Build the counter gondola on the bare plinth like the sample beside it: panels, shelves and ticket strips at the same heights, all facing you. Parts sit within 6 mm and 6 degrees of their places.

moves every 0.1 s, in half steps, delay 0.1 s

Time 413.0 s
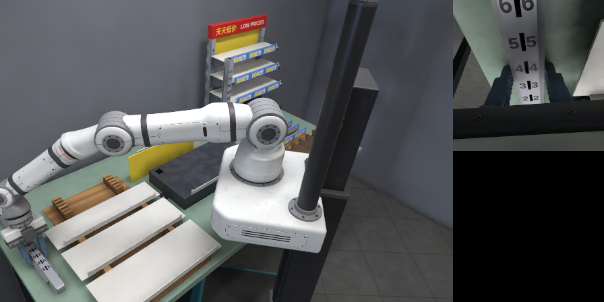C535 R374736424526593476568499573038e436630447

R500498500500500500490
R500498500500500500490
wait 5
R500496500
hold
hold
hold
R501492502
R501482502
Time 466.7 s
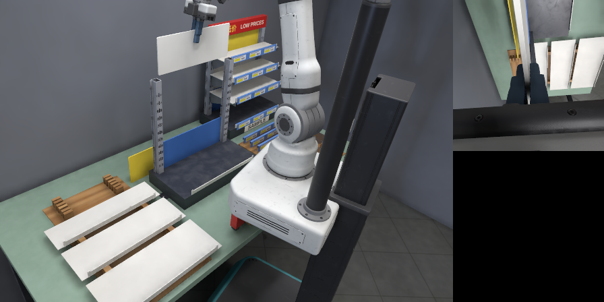C535 R480602558487598485572499430004e543526493

hold
R500500500
R501504502
R501506502501500502500
R501508502
R500512500
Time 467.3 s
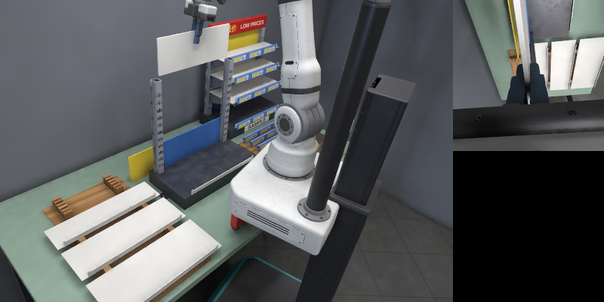C535 R480603558486598485572500430004e543526493

R500516500
R500520500
R500520500
R502516499
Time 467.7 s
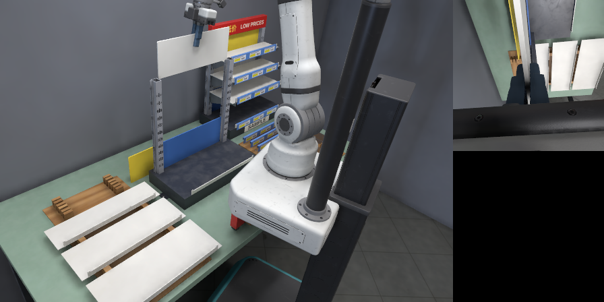C535 R480606558486598485572500430004e543527494

R500512500502500499500
hold
hold
hold
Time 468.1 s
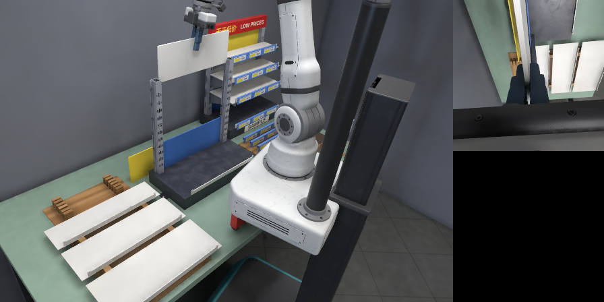C535 R480609558486598486572500430004e543527494

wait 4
R503498501
hold
hold
hold
